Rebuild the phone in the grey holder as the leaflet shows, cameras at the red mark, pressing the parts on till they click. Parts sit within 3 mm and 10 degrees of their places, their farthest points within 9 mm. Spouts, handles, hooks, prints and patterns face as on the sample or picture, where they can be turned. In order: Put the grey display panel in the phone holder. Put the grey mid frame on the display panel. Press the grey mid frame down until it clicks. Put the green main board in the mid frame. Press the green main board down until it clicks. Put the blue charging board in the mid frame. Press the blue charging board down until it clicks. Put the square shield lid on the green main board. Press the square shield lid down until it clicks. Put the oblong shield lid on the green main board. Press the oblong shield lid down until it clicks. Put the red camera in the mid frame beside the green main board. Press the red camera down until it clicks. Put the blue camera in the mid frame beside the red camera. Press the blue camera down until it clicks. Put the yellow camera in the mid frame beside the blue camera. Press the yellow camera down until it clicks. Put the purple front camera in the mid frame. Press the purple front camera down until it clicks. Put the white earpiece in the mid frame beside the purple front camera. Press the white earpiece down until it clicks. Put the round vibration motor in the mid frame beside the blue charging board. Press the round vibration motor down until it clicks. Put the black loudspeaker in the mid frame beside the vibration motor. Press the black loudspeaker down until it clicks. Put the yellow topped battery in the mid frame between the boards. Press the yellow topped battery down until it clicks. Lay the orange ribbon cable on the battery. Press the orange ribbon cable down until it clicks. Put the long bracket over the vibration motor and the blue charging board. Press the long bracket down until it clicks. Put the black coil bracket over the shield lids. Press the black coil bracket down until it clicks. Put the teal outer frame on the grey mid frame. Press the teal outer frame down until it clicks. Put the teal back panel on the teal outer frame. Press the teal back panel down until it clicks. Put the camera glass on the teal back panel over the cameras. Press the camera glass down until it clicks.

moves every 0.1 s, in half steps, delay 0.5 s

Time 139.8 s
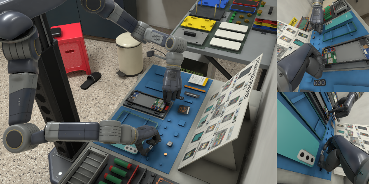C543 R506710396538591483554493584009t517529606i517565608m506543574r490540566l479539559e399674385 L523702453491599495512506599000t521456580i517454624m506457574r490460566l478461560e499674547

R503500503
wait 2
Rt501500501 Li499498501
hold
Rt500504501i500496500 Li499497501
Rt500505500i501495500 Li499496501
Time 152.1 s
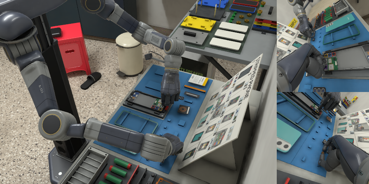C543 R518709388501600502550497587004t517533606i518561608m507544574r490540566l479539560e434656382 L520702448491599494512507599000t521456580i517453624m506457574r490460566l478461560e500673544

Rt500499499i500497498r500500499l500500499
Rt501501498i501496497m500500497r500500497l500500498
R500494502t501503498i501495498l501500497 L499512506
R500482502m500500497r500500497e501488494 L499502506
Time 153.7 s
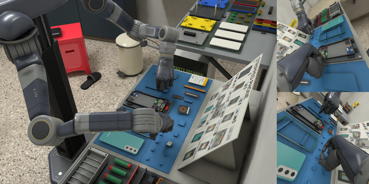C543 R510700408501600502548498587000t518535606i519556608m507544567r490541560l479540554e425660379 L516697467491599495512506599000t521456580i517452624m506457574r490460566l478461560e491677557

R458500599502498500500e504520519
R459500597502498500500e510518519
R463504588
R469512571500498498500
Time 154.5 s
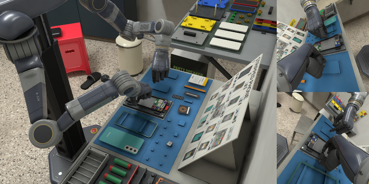C543 R493700451501600502547497588000t518535606i519556608m507544567r490541560l479540554e421670385 L512697480491599496512505599000t521456580i517452624m506457574r490460566l478461560e482680564

hold
hold
hold
hold
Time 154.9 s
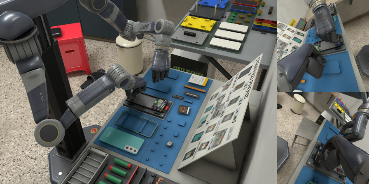C543 R488703462501600502546497589000t518535606i519556608m507544567r490541560l479540554e421673389 L512697480491599496512505599000t521456580i517452624m506457574r490460566l478461560e482680564

hold
R499498498
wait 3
R498502501
R498506501
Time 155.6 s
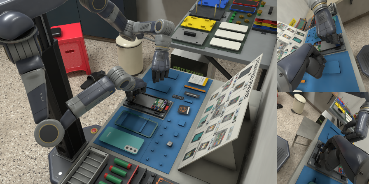C543 R488705462501600502545497589000t518535606i519556608m507544567r490541560l479540554e421674389 L512697480491599496512505599000t521456580i517452624m506457574r490460566l478461560e482680564

R498508501
R498506501
hold
hold
hold
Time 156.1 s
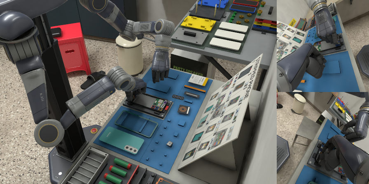C543 R488705462501600502545497589000t518535606i519556608m507544567r490541560l479540554e421674389 L512697480491599496512505599000t521456580i517452624m506457574r490460566l478461560e482680564

Rt500501499i500499499
Rt499500500i500499500
Rt500498500i500502500
Rt500497500i499503500
Rt500494500i499508500m500500501r500500501l500500501
Rt500494501i499509500m500499503r500500502l500500502
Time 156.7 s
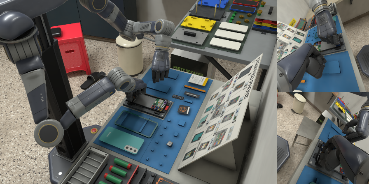C543 R488706462501600502545497589000t518535606i519556608m507544567r490541560l479540554e420674390 L512697480491599496512505599000t521456580i517452624m506457574r490460566l478461560e482680564

Rt500496500m500500505l500499503
R500500502i499507500m500500505r500500502
Ri499507501r500500502l500499502
Rt500497502i499508502m499500502l500500502
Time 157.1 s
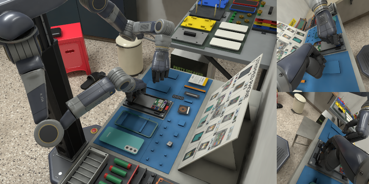C543 R488706462501600502545497589002t517533606i518557608m507544567r490541560l479540554e420674390 L512697480491599496512505599000t521456580i517452624m506457574r490460566l478461560e482680564

Rr500500502
Ri498509503
R499494504t500496502r500500502
R499482504502502500500i498510503r500499501
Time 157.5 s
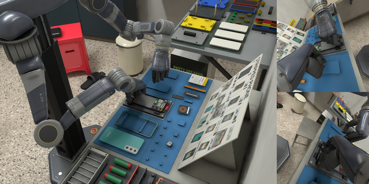C543 R488706462501600502545498589008t517530605i518561606m507543572r490541562l479539557e420674390 L512697480491599496512505599000t521456580i517452624m506457574r490460566l478461560e482680564

R508472494502504499500i498510503 L494498499
R519472472500506498500i499505501 L485500492
R529480445500506500500t500501499i501497499 L474502481
R539490423500506500500i501494498e499478479 L460502470
R546496408500506500500t500502499i501495499e499476479 L446502459
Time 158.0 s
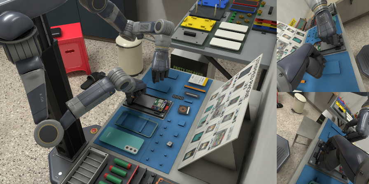C543 R488706462501600502545498589009t518529606i518563607m506543574r490541565l478539559e420674389 L512697480491599496512505599000t521456580i517452624m506457574r490460566l478461560e482680564

R549500405500508500500e502478482 L434502450
R549500407500508500500e508480485 L434502450
R551498405500506500500e513478487 L441504455
R551498405500506500500e519476488 L452502466
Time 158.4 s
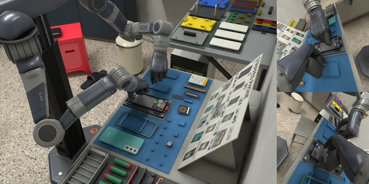C543 R492701456501600502548497587016t518526607i517571609m506543574r491540566l478539559e421672387 L510697478491599495512506599000t521456580i517452624m506457574r490460566l478461560e482681563

R550500407498506500500e525474491 L468502478
R550500409498506500500e528472494 L480500487
R550498409498506500500e534470496
R544502418500506498500e533472498
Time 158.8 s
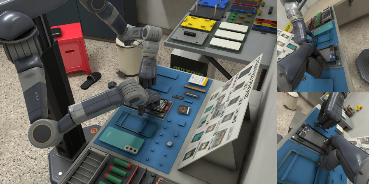C543 R503701435501600503553497585012t518528606i518566608m506543574r491540566l478539559e421667383 L497698468491599496512505599000t521456580i517452624m506457574r490460566l478461560e480684558

R536508432500506498500
R525514454498506500500
R511520480498506500500
R501518496
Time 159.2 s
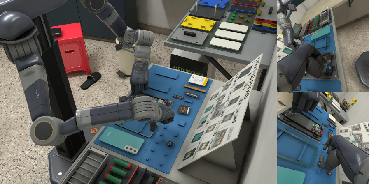C543 R514701415501600502557497582012t518528606i518566608m506543574r491540566l478539559e426661381 L490699462491599496512505599000t521456580i517452624m506457574r490460566l478461560e480685555

hold
hold
hold
hold
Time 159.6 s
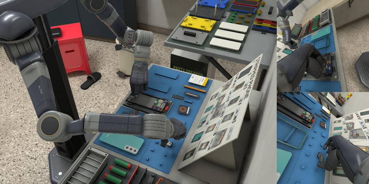C543 R523703400501600503560497580012t518528606i518566608m506543574r491540566l478539559e433656381 L490699462491599496512505599000t521456580i517452624m506457574r490460566l478461560e480685554

hold
hold
hold
R499504504 L497506503
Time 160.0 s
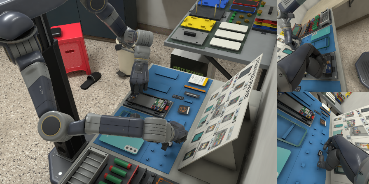C543 R523705399502600502561497579012t518528606i518566608m506543574r491540566l478539559e433657382 L490699462491599496512505599000t521456580i517452624m506457574r490460566l478461560e480685554

R499512504 L495512505
R497516503 L494516507
R498512501 L495520505
R498506500 L497520503
L499518506502500500500i499496501
R500500502 L499518506i499496502
hold
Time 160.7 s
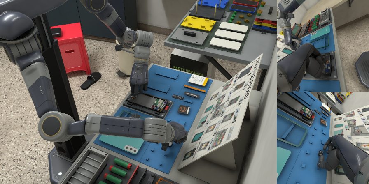C543 R523706399502600502561497579012t518528606i518566608m506543574r491540566l478539559e433658382 L489700462491599496512505599000t521456580i517452624m506457574r490460566l478461560e478686555

Li500499501
hold
hold
Rt500502500i500495500
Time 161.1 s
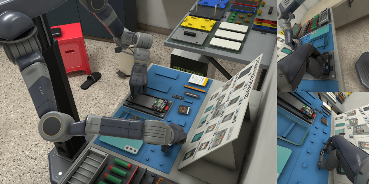C543 R523708399502600502561497579012t518528606i518566608m506543574r491540566l478539559e433659383 L489702463491599494511507599000t521456580i517453624m506457574r490460566l478461560e475687555

L499518506
Rt500502500i501495500 Li499497501
Rt500503500i501495500
Rt500499500i500499500 Li499496501
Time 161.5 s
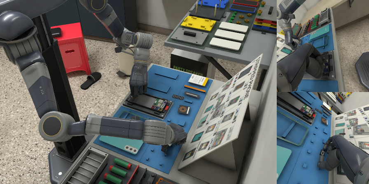C543 R523708399502600502561497579012t518528606i518566608m506543574r491540566l478539559e433659383 L489702463491599494511507599000t521456580i518454624m506457574r490460566l478461560e475687555

Rt500502499i500497498m500501499r500500499
Rt500504498i500496497m501500497r500500497l501500497
Rt500504498
R500494502500498500500t500505498i501494498m500500497r500500497 L499512504
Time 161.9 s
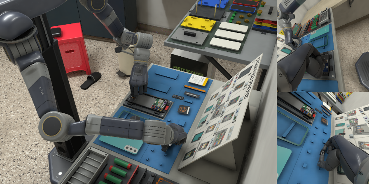C543 R523708399502600502561497579008t518530606i518562608m506543574r491540566l478539559e433659383 L489702463491599494511507599000t521456580i517454624m506457574r490460566l478461560e475687555

R500482502m500500497r500500497l501500498 L499502504
R496468507500496500500m500500497l500500498 L508488510i499495502
R488454518500494500500i501494497m500500497r500500497l500500498 L523472518i499495502
R472458541500494500500m500500497r499500497l500500498 L541470528i500498501
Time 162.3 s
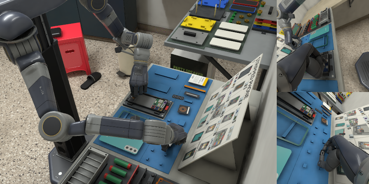C543 R523708399502600502561497579007t518530607i518562608m506543572r491540564l479539558e433659383 L489702463491599494511507599000t521456580i518454624m506457574r490460566l478461560e475687555

R455478568500494500500e467512492 L561482539i500502499
R445494586500494500500m500500497r500501498l500501498e462524497 L570494543
R442498591500494500500e465528502 L563498539
R441500593500494500500e470528507 L548498532i500501500
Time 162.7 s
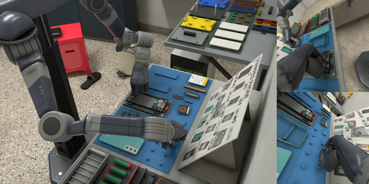C543 R523704400502600502559497580007t518530607i518562609m507543568r491540561l479539555e433658382 L490701464490599496512505599000t521456580i517451625m506457574r490460566l478461560e476687556

R441500593500494500500m500501499r499501499l500501499e473526508 L534498522i500502500
R439500593502494500500e479526511 L518500512i500501500
R439500593501494502500e485524513
R442500591502494500500m500501499r500502499l500501499e491520514 Li500499500
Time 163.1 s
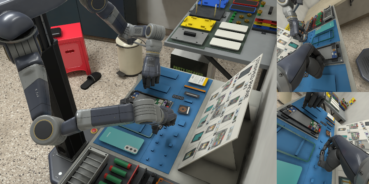C543 R513699415502600502556497583007t518530607i518562609m506543565r490540558l479540552e426660381 L504697472490599496512505599000t521456580i517452624m506457574r490460566l478461560e481683559

R442500589500494500500
R448502580500494500500
R457508568500494500500
R471516545502494500500 Li500498501
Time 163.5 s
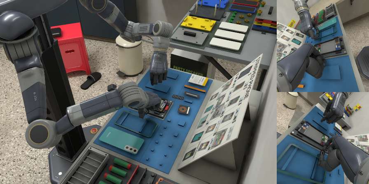C543 R501699435502600502552497585008t518530607i518562609m506544563r490541557l478541551e420666382 L510697476490599496512505599000t521456580i517453624m506457574r490460566l478461560e483681561

R485522521
R495520505500498500500
hold
R498502500
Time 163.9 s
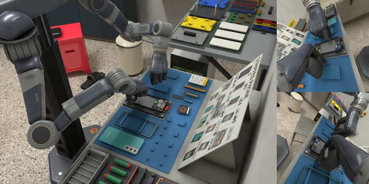C543 R489700454502600502548497588008t518530607i518562609m506545562r490543556l478542551e418671386 L510697476490599496512505599000t521456580i518454624m506457574r490460566l478461560e483680561

hold
hold
hold
hold
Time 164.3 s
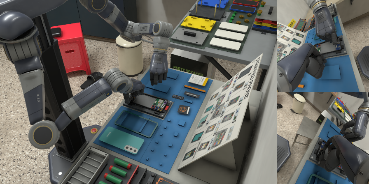C543 R486704458501600502546497589008t518530607i518562609m506545562r490543556l478542551e417674388 L510697476491599496512505599000t521456580i518452625m506457574r490460566l478461560e483680561

R499500498
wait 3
R498500501500500502500
R498502501499500504500
R500504502499502504500
R500506502499502504500
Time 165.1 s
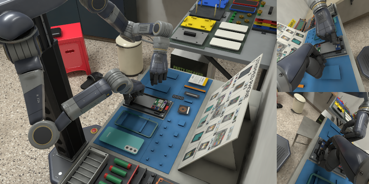C543 R487704458501600502546497589008t518530607i518562609m506545562r490543556l478542551e417674388 L510697476490599496512505599000t521456580i518452625m506457574r490460566l478461560e483680561

hold
hold
hold
Rt500502499i500497499
Rt501500500i500499500
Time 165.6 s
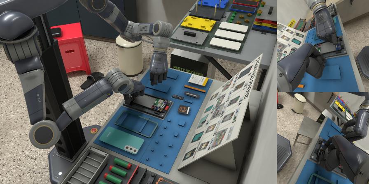C543 R486705458499600502547499588008t518530607i518562609m506545562r490543556l478542551e418674388 L510697476490599496512505599000t521456580i518452625m506457574r490460566l478461560e483680561

Rt500498500i500502500
Rt500497500i500503500
Rt499496500i499505500
Rm500499502r500499501l500499501
hold
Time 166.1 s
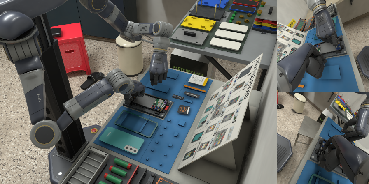C543 R486705458498600502547499588008t518530607i518562609m506545562r490543556l478542551e418674388 L510697476491599496512505599000t521456580i518452625m506457574r490460566l478461560e483680561

hold
Rt500501499i500500499m500500504r500499504l500500502
Rm500500506r500499504l501499503
R498494500m500500506l501497504 L495498497
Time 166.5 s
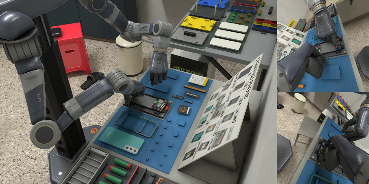C543 R486705458498600502547499588013t517527607i517565609m506545562r490543556l478542551e418674388 L510697476490599496512505599000t521456580i518452625m506457574r490460566l478461560e483680561

R498486500502502500500m500500506r500500502l501499505 L486500491
R498478491502506500500r500500502 L474502481
R496474474502512500500m500500503r500500502l500501503 L460502470
R497476452504518501500r500500502l500500502 L446502459e498508483
R497482432504522501500r500500502 L436502450e499508477
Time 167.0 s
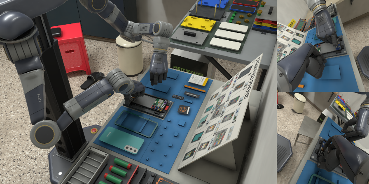C543 R486705458498600502547499588014t517527606i517567608m506544567r490541560l478541553e418674388 L510697476490599496512505599000t521456580i518452625m506457574r490460566l478461560e483680561

R496488421504522501500r500500502 L434502450e500510473
R495490417506522501500r500500502 L441502455e500510473
R497492423506522501500 L454502467e501508478
R498492438503518503500r500499501 L469502476e502506484
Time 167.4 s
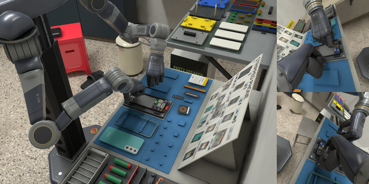C543 R486701456498600503551499586013t517527606i517567608m506544573r490541563l478540558e417673387 L505698472490599496512505599000t521456580i518452625m506457574r490460566l478461560e482682559

R498494454501512502500 L480500487
R499496469500508500500
R498498483500506500500
R497498493e497494495
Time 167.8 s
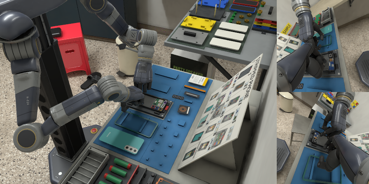C543 R486698439498600507565496576013t517527606i517567608m506544574r490541565l478539559e405673385 L492698461491599496512505599000t521456580i518452625m506457574r490460566l478461560e482684554

hold
hold
hold
hold
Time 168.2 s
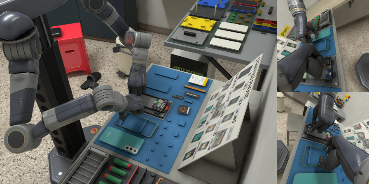C543 R486697428498599510572495569013t517527606i517567608m506544574r490540566l478539559e400673385 L487699458491599496512505599000t521456580i518452625m506457574r490460566l478461560e483685552

L498500501
R499500504
hold
hold
hold
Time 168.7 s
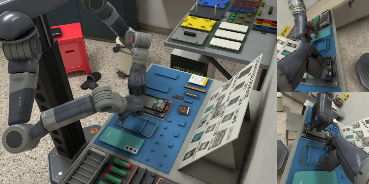C543 R486697427498599510573495568013t517527606i517567608m506544574r490540566l478539559e399673384 L488699458491599496512505599000t521456580i518452625m506457574r490460566l478461560e482685552

L497506503
L497512505
L496516507
L497518505
L497518503
L499520506i499499500
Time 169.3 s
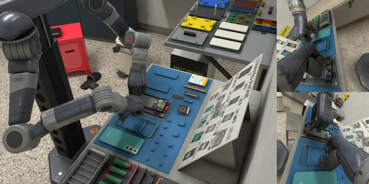C543 R486697428498599510573495568013t517527606i517567608m506544574r490540566l478539559e400673384 L487699458491599496512505599000t521456580i518452625m506457574r490460566l478461560e482685552

hold
hold
Li499497501
Li499497501
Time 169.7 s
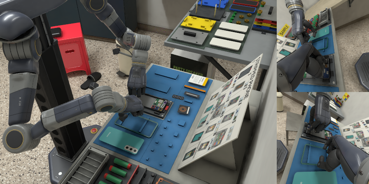C543 R486697428498599510573495568013t517527606i517567608m506544574r490540566l478539559e400673384 L487702459491599495512506599000t521456580i518453624m506457574r490460566l478461560e479686553

hold
hold
L501506506i499497501
L503494507i499496501
